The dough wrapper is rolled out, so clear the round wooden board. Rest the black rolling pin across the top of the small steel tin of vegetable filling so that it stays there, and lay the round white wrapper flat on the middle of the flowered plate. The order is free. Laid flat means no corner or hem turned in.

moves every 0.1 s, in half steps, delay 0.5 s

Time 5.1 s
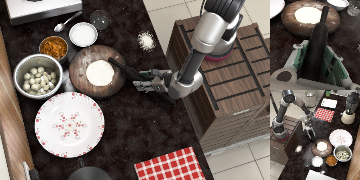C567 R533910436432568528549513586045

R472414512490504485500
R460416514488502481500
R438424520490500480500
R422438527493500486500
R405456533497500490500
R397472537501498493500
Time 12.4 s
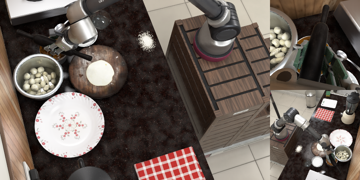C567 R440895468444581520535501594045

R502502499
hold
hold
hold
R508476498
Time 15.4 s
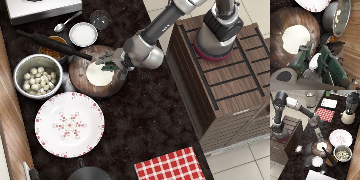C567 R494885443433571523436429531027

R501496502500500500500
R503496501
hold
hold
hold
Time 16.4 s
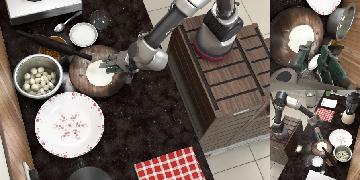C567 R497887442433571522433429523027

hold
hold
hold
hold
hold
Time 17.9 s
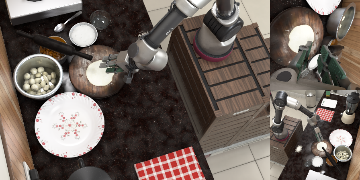C567 R497887442433571522433429523027

hold
hold
hold
hold
hold
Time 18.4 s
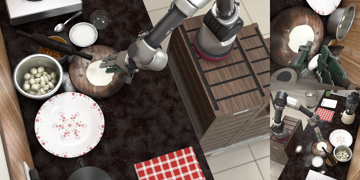C567 R497887442433571522433429523027

hold
hold
hold
hold
R489528505
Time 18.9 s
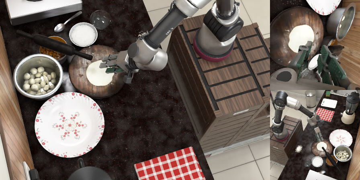C567 R497887442433571522433429523027

R478560509
R474578511
R480570508
R488556506
R495540503
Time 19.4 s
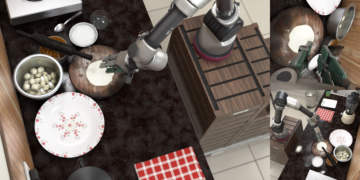C567 R497887442433571522433429523027

R500520500
hold
hold
hold
R519498497500498500500
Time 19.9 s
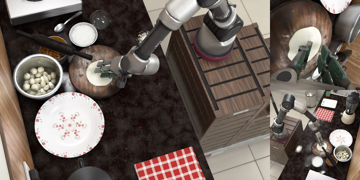C567 R491905444433571523433429523027

R538498494502498499500
R547498492
R547498492
R547498492
R547498492498502501500
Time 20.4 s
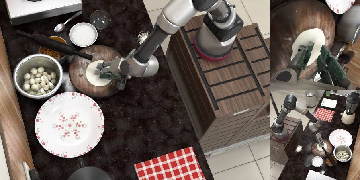C567 R491906444433571523433429523025

R547498492
R549496491
R548486489503502505500
R548476489508506512500
R551482485510508520500
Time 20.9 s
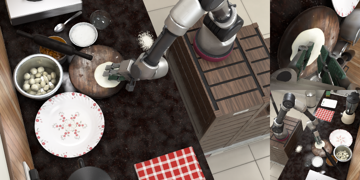C567 R502906442433571522433429522025

R552492483513506525500
R552498483513502529500
R548500484512500532500
R545506486510496533500
R538514487509492531500
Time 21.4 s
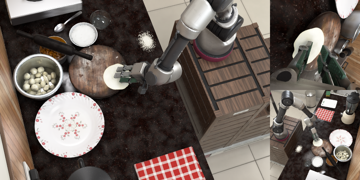C567 R513904439430567525436426522026

R520534492506492521500
R504550500505496513500
R497540504
hold
hold
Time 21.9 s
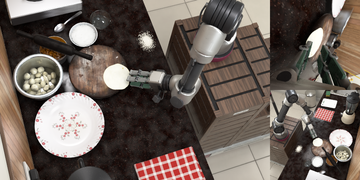C567 R526905435415542531460409514027

hold
hold
hold
R500496504
R499496507
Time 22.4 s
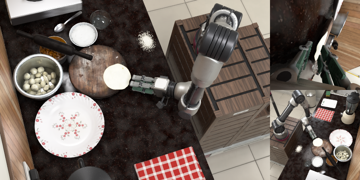C567 R527913434411534530468406510027

hold
R501498502
hold
hold
R493496504
R478496509
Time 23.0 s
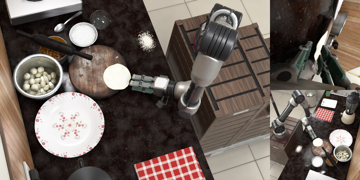C567 R527913435411534530468406511027

R467498515
R463498516
R474498511
R489496505
hold
R503496501498500501474
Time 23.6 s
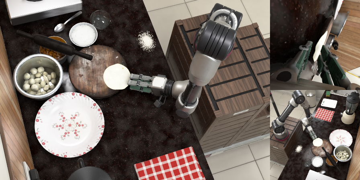C567 R524913436411534530468406511027

hold
hold
hold
hold
hold
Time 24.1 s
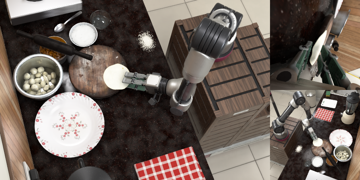C567 R519913438411534530468406511027

hold
R495488503498500492500
R489466505496502484500
R486446507493502477500
R486440507491500478500
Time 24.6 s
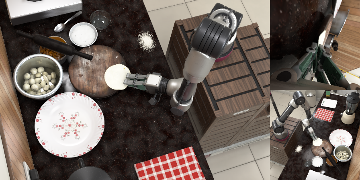C567 R520912438411534530468406511002

R489454505492498484500
R495476503496498493500
hold
hold
hold
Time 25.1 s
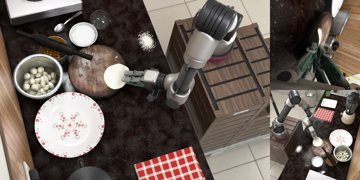C567 R517905438416545530458411514002

hold
R487472509498506487500
R472446515495510478500
R460430514493506472500
R454434506491500473500
R442438492491494478500
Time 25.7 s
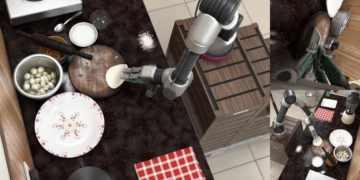C567 R516901439418549528453413516002

R429444476491490482500
R419462456495488489500
R416478442497486495500
R416494433499486498500
R416498428500488500500
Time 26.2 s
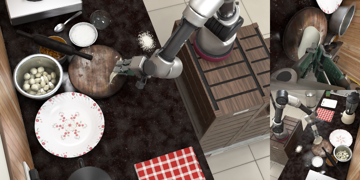C567 R507888441430566528438425522002

R418500427501488502500
R420500427501488502500
R418500427499488503500
R418502427499488503500
R418502427500486504500
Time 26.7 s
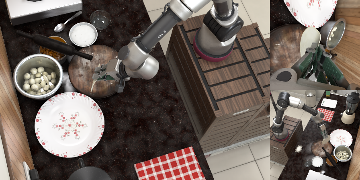C567 R485881427433572519430430517002

R418502427500486504500
R418502427499486507500
R422506430497486508500
R443524441499488507500
R471546456500492504500
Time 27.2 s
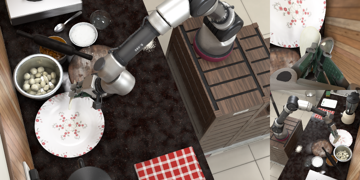C567 R461881406430571512430429510002

R509556473500496504500
R538552487
R556542496
R557538498
R554536500
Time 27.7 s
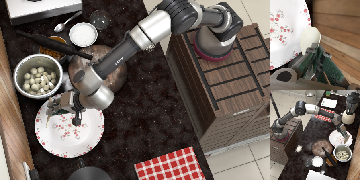C567 R445884391427568505432427504002

R551538499
R548540498
R546542499
R543540500
R540536500
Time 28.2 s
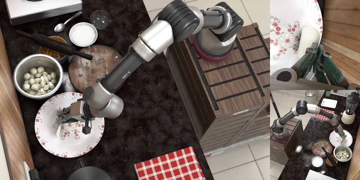C567 R454897388425567503434425503002

R536534500
R533532499
R521520501
R509506500
R503498501
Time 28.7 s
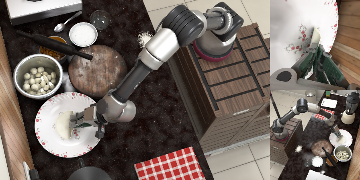C567 R466908388426567503433426503002

hold
R501496502500498500510
hold
hold
hold
hold
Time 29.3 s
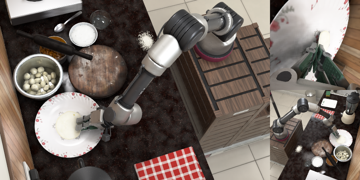C567 R471914388426567504433426503002

R503500501
R505500502
R518496500
R536490500500500500507
R545474500
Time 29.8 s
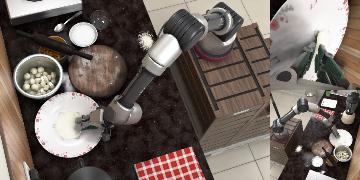C567 R471913388426567503433426503012

R545454500500502500523
R540432500
R538418499500500500540
R531408500500500500540
R529406499500500500540
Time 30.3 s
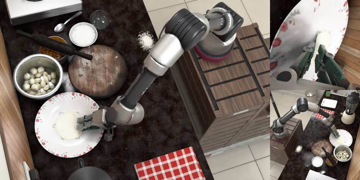C567 R476913388426567503433426503012

R524406499500500500531
R522412500
R514442502
R507476501
R501496502
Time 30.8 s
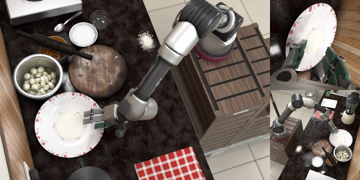C567 R484896387425567503434425503059

hold
hold
hold
hold
hold
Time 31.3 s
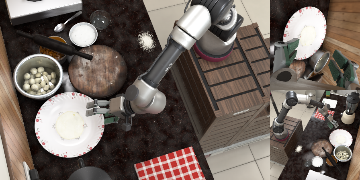C567 R489880387426567503433425503090

hold
hold
hold
hold
hold
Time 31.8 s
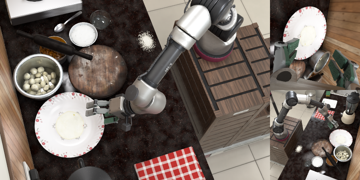C567 R489880387425567503433425503090

hold
hold
hold
hold
hold
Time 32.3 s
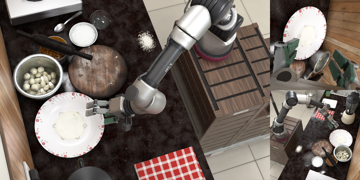C567 R489880387425567503433425503090

done
